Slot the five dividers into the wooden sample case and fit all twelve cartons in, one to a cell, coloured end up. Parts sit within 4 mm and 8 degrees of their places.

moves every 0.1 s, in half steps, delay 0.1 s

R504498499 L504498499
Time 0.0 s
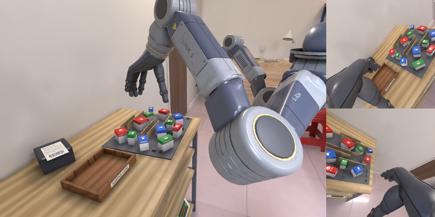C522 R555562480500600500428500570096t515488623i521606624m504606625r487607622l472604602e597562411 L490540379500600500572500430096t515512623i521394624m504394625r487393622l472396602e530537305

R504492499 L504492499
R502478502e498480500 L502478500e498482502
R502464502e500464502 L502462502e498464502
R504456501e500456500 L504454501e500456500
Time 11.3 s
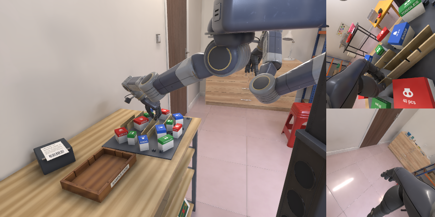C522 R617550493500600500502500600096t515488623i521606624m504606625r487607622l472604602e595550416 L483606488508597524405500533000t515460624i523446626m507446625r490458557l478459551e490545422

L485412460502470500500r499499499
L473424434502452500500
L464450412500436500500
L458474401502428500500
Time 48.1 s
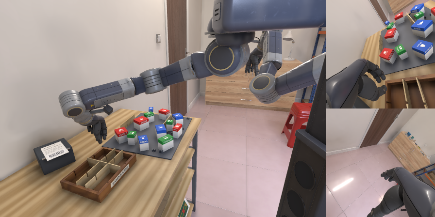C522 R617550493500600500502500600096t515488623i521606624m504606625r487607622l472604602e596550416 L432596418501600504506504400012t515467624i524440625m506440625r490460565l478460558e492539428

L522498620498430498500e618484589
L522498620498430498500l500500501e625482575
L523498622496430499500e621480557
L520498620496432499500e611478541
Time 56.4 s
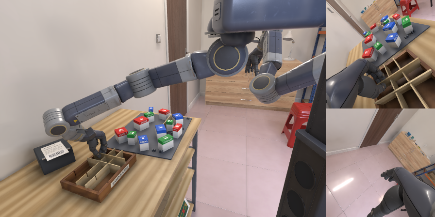C522 R617550493500600500502500600096t515488623i521606624m504606625r487607622l472604602e595550416 L432607403504600506461507408000t515461624i524447625m506447625r490457556l478459551e480537410

L502508498
hold
hold
Lt500492498i499504499m500503499
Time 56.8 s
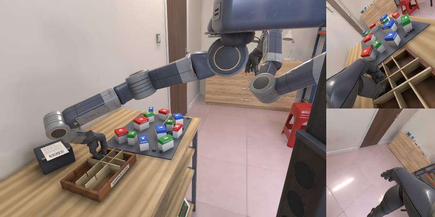C522 R617550493500600500502500600096t515488623i521606624m504606625r487607622l472604602e595550416 L432609403504600506461507408000t515461624i524447625m506447625r490457556l478459551e480538409

Lt500497499i500501499m500501499
Lt500501500i500499500m500499500
Lt500502500i500498500m500498500
Lt500503500i500497500m500497500
Lt500504500i500496500m500496500
L504496499t500503500i500496500m500496500r500501501l500501501
L504490499i500496500m500497500r500502504
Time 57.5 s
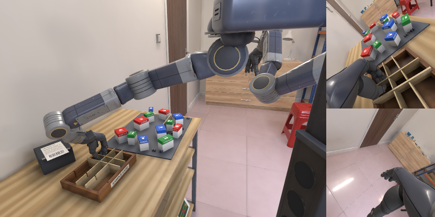C522 R617550493500600500502500600096t515488623i521606624m504606625r487607622l472604602e595550416 L432609403504600506461507408006t515464624i524443625m506443625r490457556l478459551e480538409

L502470502500496500500t500501500m500498500r500501504l500501504
L508450507500488498500r500501507
L532446534497472495500l501501506e525470568
L559452563496456493500r500501505e554468605
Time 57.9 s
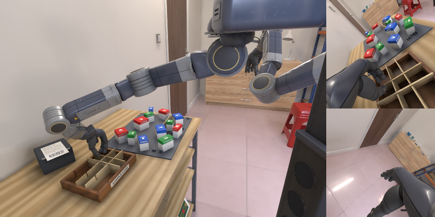C522 R616550493500600500502500600096t515488623i521606624m504606625r487607622l472604602e595550416 L433603404504600506465507407011t515466624i524440625m506440625r490459561l478460554e481536413

L576468584494448493500r500500502l501501504e579470618
L584484594494444491500r500500501
L586494596492444492500r500500501
L586498594492444492500e633466594
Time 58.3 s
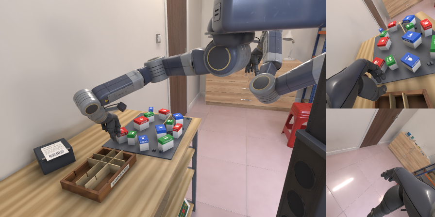C522 R617550493500600500502500600096t515488623i521606624m504606625r487607622l472604602e595550416 L448596421507600504502504400011t515466624i524440625m506440625r490460565l479461559e497529437

L586498596490444494500e648458578
L589498597490444494500e660456559
L589498597489444494500e672454538
L587498598487444495500e671448516
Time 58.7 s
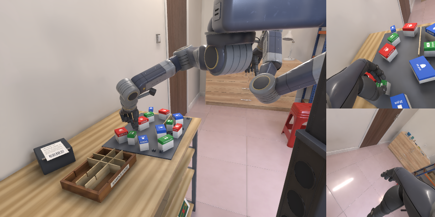C522 R616550493500600500502500600096t515488623i521606624m504606625r487607622l472604602e595550416 L467596443511599501544496410012t515466624i524440625m506440625r490460566l479461559e529521455

L587498598487444495500e658442492
L586500596485444495500e634428477
L574502584487452497500e588432473
L558500567489462498500
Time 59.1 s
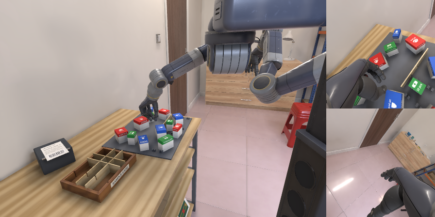C522 R617550493500600500502500600096t515488623i521606624m504606625r487607622l472604602e595550415 L486596464517599496576485437012t515466624i524440625m506440625r490460566l479461559e563508454

L550502559489466498500
L542506550492472500500
L533514538494478501500
L523514522496484501500
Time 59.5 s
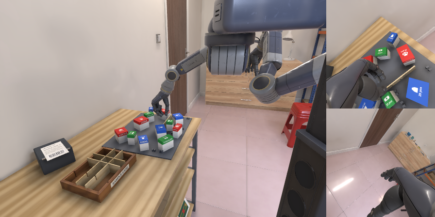C522 R616550493500600500502500600096t515488623i521606624m504606625r487607622l472604602e595550416 L497597478519598493589480460012t515466624i524440625m506440625r490460566l479461559e575503450

hold
hold
L499498496
hold
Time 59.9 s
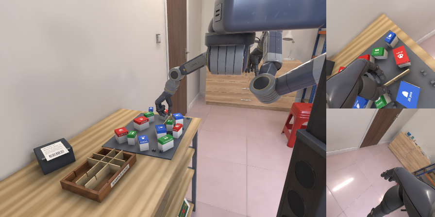C522 R617550493500600500502500600096t515488623i521606624m504606625r487607622l472604602e595550416 L500599481519598493592480466012t515466624i524440625m506440625r490460566l479461559e578508449

L502500498
L502510498500500498500e493500504
L502522498
L500532498
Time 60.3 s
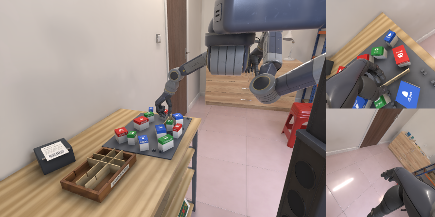C522 R617550493500600500502500600096t515488623i521606624m504606625r487607622l472604602e595550416 L500601481520598493592479466012t515466624i524440625m506440625r490460566l479461559e577508449

L500536498t500496500i500504500m500504500
L502530498
L502520498i500504500m500504500
L502510498t500497500i499505500m500504500
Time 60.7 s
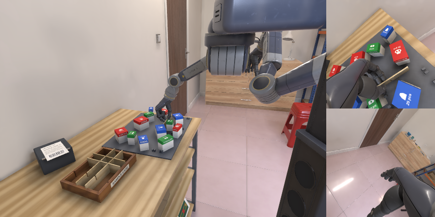C522 R617550493500600500502500600096t515488623i521606624m504606625r487607622l472604602e595550416 L500608481520598492592479466005t515463624i524443625m506443625r490460566l479461559e576512450

Lt500497500m500504500
Lt500497500i500505500m500505500
Lt500498499i500501499m500500499
Lt501494498i499502499m500501499r500500498l500500499
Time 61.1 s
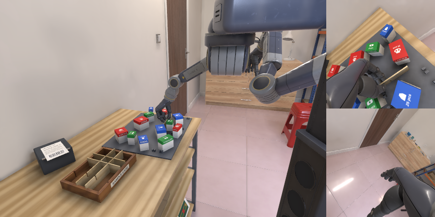C522 R617550493500600500502500600096t515488623i521606624m504606625r487607622l472604602e595550416 L500609481520598493592479466001t515463625i524447626m506447626r490460566l479461559e576513450

Lt501489496i499503498m500503497r500500497l501500497
Li499504498m500505497
Li499505498m500506497r500500497l501499497
Lt501491497r500500497l501499497
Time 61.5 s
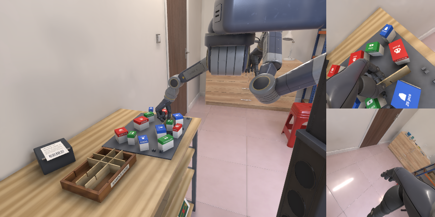C522 R617550493500600500502500600096t515488623i521606624m504606625r487607622l472604602e595550416 L500609481520598493592479466000t515460624i524446625m506446625r490460563l479461557e576513450

Lm499505498
Lr500500497l500500498
hold
L500492498r500499497l500500498
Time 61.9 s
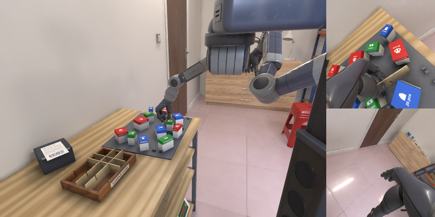C522 R617550493500600500502500600096t515488623i521606624m504606625r487607622l472604602e595550416 L500609481520598493592479466000t515460624i524446625m506446625r490460560l479460554e576513450

L502472498e502480500
L502444498e509462494
L499412496r500499498l500499499e512448489
L491400479498496500500e510448488
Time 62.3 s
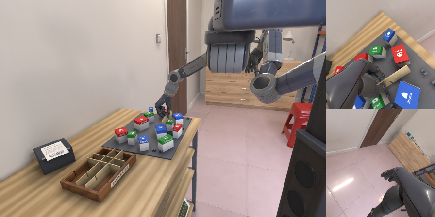C522 R617551493500600500502500600096t515488623i521606624m504606625r487607622l472604602e595550415 L500601481520598493592479466000t515460624i524446625m506446625r490459558l479460552e576508450

L467428444498484500500e495464497
L445474408494470501500e477492509
L433496392492460502500r500498499l500499499e465506516
L431500390493456504500e461518519
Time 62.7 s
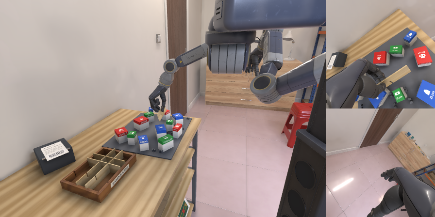C522 R617550493500600500502500600096t515488623i521606624m504606625r487607622l472604602e595550415 L491589467520598493596479482000t515460624i524446625m506446625r490458556l478459551e576500449

L431498390493454504500e453522520
L433498392493454506500e445524520
L435498391493456506500e445528520
L435498391493456506500e434532518
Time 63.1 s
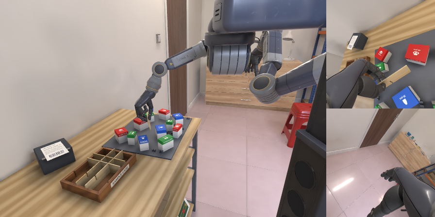C522 R617550493500600500502500600096t515488623i521606624m504606625r487607622l472604602e595550416 L476589443519598495597482517000t515460624i524446625m506446625r490457556l478458550e565504453

L435500391493454508500e425534514
L435498391493456508500e424538510
L435498391493456508500e417536506
L435498391492456510500e414540498
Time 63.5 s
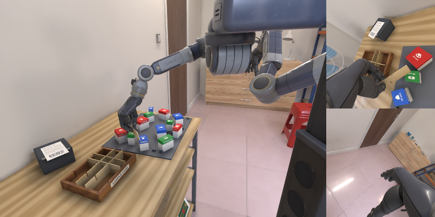C522 R616550493500600500502500600096t515488623i521606624m504606625r487607622l472604602e595550416 L461589420516599497586488549000t515460624i524446625m506446625r490457556l478458550e549511456

L436498393492456512500e414538492
L436498393494456511500e411540485
L436498393494456511500e407542475
L438500393494456511500e407540467
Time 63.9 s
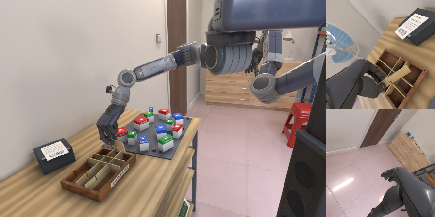C522 R617550493500600500502500600096t515488623i521606624m504606625r487607622l472604602e595550415 L446589396510599496565497576000t515460624i524446625m506446625r490457556l478458550e529518455

L441506398494458511500e411544458
L448516413494464511500e427546457
L470530445498478509500e456538469
L491536477e482526483
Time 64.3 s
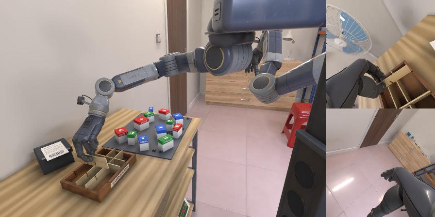C522 R616550493500600500502500600096t515488623i521606624m504606625r487607622l472604602e595550416 L433592376504600494540504591000t515460624i524446625m506446625r490457556l478458550e509528446

L499522496
hold
hold
hold
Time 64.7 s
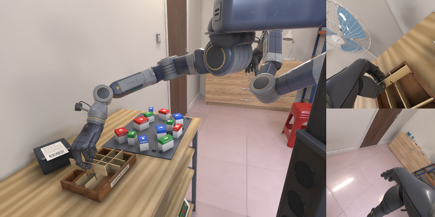C522 R617550493500600500502500600096t515488623i521606624m504606625r487607622l472604602e595550416 L433596375503600494539504592000t515460624i524446625m506446625r490457556l478458550e507531444

hold
hold
L502500500498500500500
L502506500498502500500
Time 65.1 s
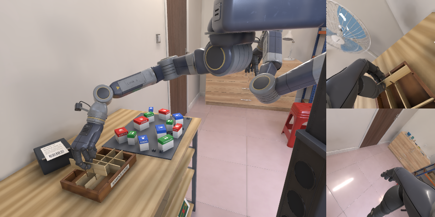C522 R616550493500600500502500600096t515488623i521606624m504606625r487607622l472604602e595550416 L432596375503600494539504592000t515460624i524446625m506446625r490457556l478458550e507531444

L502508500498502500500
L502510498
L502510498
L503510497
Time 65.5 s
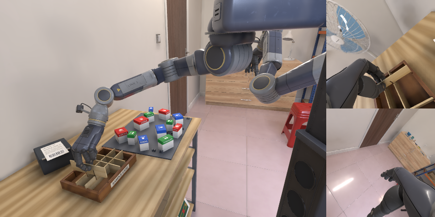C522 R617550493500600500502500600096t515488623i521606624m504606625r487607622l472604602e595550416 L432598375502600493540506592000t515460624i524446625m506446625r490457556l478458550e508533444

L504510499
L502508502
L502506500
L501506496
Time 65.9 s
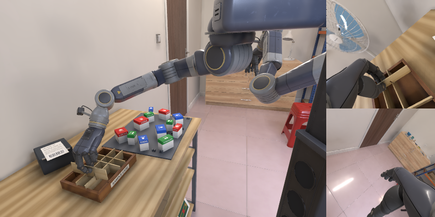C522 R617550493500600500502500600096t515488623i521606624m504606625r487607622l472604602e595550416 L433601375502600493540506592000t515460624i524446625m506446625r490457556l478458550e508535443

L499506496
L498504500
L498504502500500502500
L502504500501500504500
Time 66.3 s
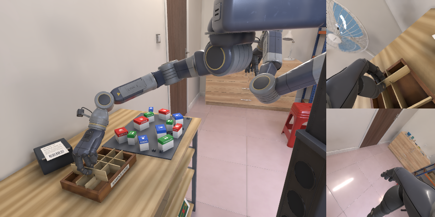C522 R617550493500600500502500600096t515488623i521606624m504606625r487607622l472604602e595550416 L432602375502600493540506592000t515460624i524446625m506446625r490457556l478458550e508536443

L502506498503500503500
L501506496503500503500
L501506496501502506500
L504508499501502506500
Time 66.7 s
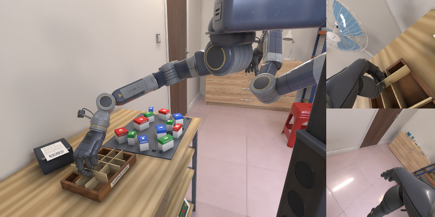C522 R617550493500600500502500600096t515488623i521606624m504606625r487607622l472604602e595550416 L432603375499600494539506592000t514460624i524446625m506446625r490457556l478458550e508536443

L506510499503500505500e505498503
L505510497e500498500
L503510497e500504498
L502510498
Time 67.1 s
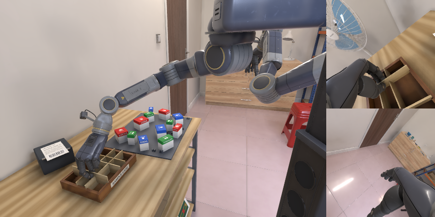C522 R617550493500600500502500600096t515488623i521606624m504606625r487607622l472604602e595550416 L433606375496600496540506592000t515460624i524446625m506446625r490457556l478458550e509536443

L502510498
L502510498
L502508498
hold
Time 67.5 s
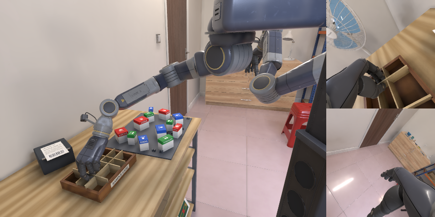C522 R617550493500600500502500600096t515488623i521606624m504606625r487607622l472604602e595550416 L433609375497600496540505592000t515460624i524446625m506446625r490457556l478458550e509538443

hold
Lt501492497
Lt500496499i500502499m500502499
Lt500501500i500499500m500499500
Lt500502500i500498500m500498500
L502498500t500503500i500497500m500497500
Lt500503500i500496500m500496500
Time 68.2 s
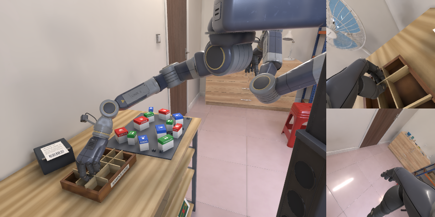C522 R617550493500600500502500600096t515488623i521606624m504606625r487607622l472604602e595550416 L433609375497600496540505592002t515462624i524445625m506445625r490457556l478458550e509539443

L502496498i500496500m500496500r500501501l500500501
Lt500502500m500497500r500502504l500501503
L502492498t500505500i500496500m500495500l501503504
L504476499500504500500t501513500i500488500m500488500r500502506l500501504
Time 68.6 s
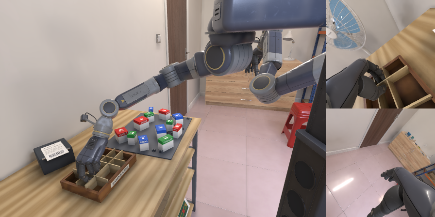C522 R617550493500600500502500600096t515488623i521606624m504606625r487607622l472604602e595550416 L433608375497600496540506592010t514465624i524441625m506440625r490458558l478459552e509538443

L507458503500514500500t501517500i500484500m500484500r500500504l500501502
L525450519500532500500r500500504l500500502e523444530
L547452535500550498500t500507500r500500502e540418540
L563464544498558498500r500500502l501500502e560440538
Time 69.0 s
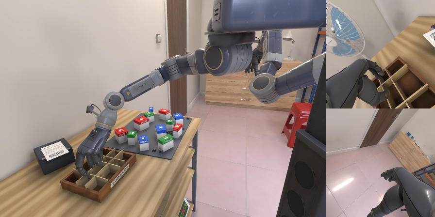C522 R616550493500600500502500600096t515488623i521606624m504606625r487607622l472604602e595550416 L436600378496600496555505583041t515481624i524425625m506425625r490459563l478461556e512531446

L569480546498558498500r500500502e579488532
L570492548498560498500l500500502e591530523
L576498555499566496500r500501501l500500502
L581498562499572496500
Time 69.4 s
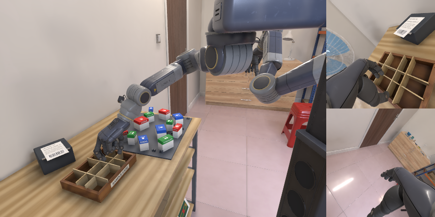C522 R617550493500600500502500600096t515488623i521606624m504606625r487607622l472604602e595550416 L451596389496600496586506551044t515483624i524424625m506424625r490459565l478461558e528527454

L584496564500574498500
L584498566502576498500
L584500566501576496500e596554469
L584502566501574496500e583538466
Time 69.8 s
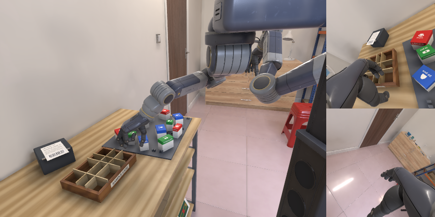C522 R617550493500600500502500600096t515488623i521606624m504606625r487607622l472604602e595550416 L469595403495600498600505497044t515483624i524424625m506424625r490460566l479461559e554543450

L586502565501574494500e576532463
L586504565501574494500e567528461
L584508564501570494500e559520462
L576510557501564494500e547514469
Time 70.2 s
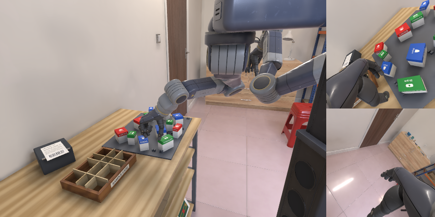C522 R617550493500600500502500600096t515488623i521606624m504606625r487607622l472604602e595550416 L487596418497600499583502445044t515483624i524424625m506424625r490460566l479461559e571551442

L556516541501546494500e526496488
L536518525501528496500e511480506
L517512513
hold
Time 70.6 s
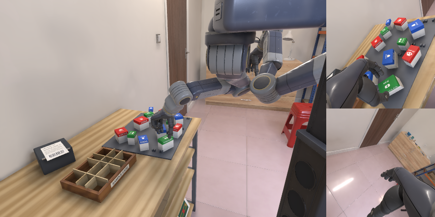C522 R617550493500600500502500600096t515488623i521606624m504606625r487607622l472604602e595550416 L498599426499600499563500422044t515483624i524424625m506424625r490460566l479461559e579550438

L502500498502500498500
hold
hold
hold
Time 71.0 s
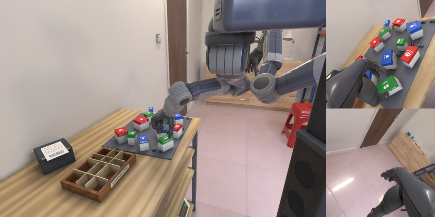C522 R617550493500600500502500600096t515488623i521606624m504606625r487607622l472604602e595550416 L498599426500600500563500422044t515483624i524424625m506424625r490460566l479461559e578550439

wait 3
L501514496
L501526494t500496500i500503500m500503500
L501528496500502500500i500504500m500504500
L502522498t500496500i500504500m500504500
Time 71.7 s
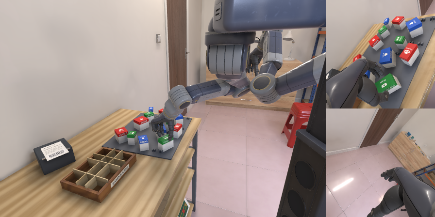C522 R617550493500600500502500600096t515488623i521606624m504606625r487607622l472604602e595550416 L498603426500600500563500422041t515481624i524426625m506425625r490460566l479461559e578551438

L500514498t500497500i500504500m500504500
Lt500497500i500504500m500504500
L502498498t500497500i500504500m500504500
Lt500497500i500504500m500504500
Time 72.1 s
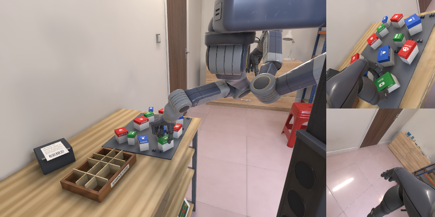C522 R617550493500600500502500600096t515488623i521606624m504606625r487607622l472604602e595550416 L498606426500600500562500422032t515477624i524430625m506430625r490460566l479461559e578552437

Lt500501500i500499500m500499500
Lt500496500i500501500m500501500
Lt500491498i499503499m500503499r500500497l500500497
Ll501500497
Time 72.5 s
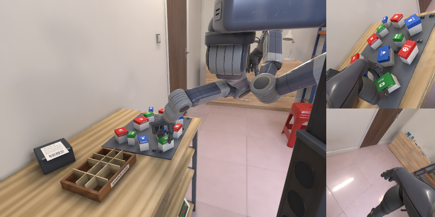C522 R617550493500600500502500600096t515488623i521606624m504606625r487607622l472604602e595550416 L498605426500600500562500422031t515477624i524431625m506431625r490460566l479461559e578552437

Li499505499m500505498r500500497
L502496500r500500497l501499498
L502478498500498500500t501493499m500505499l500500498
L497454495500496500500m500504499r500500497l500500498e492488512
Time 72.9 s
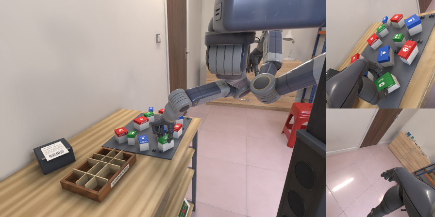C522 R617550493500600500502500600096t515488623i521606624m504606625r487607622l472604602e595550416 L498605426500600500562500422029t515476624i523432625m506432625r491460562l479460555e578552437

L478432482502490502500t501492499r500500497l500500498e462498521
L453422465505484503500e426514526
L429442446505480503500r499499498l500499498e384534521
L412470433505480503500e359542508
